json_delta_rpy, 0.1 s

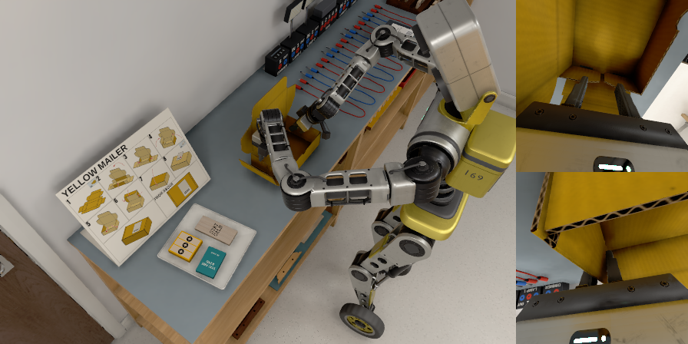R 527 -50 37, 58 -4 -81, 7 100 0, 16. L 505 172 76, 2 0 -100, -100 6 -2, 50. Base. Camera 70 925 1184, 32 -50 -80, -85 -53 0

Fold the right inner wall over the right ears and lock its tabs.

{"right": {"position": {"x": -0.2, "y": -1.8, "z": 2.8}, "rotation": {"roll": 0.2, "pitch": -0.2, "yaw": 0.4}, "grip": 0.07}, "left": {"grip": 0.47}}
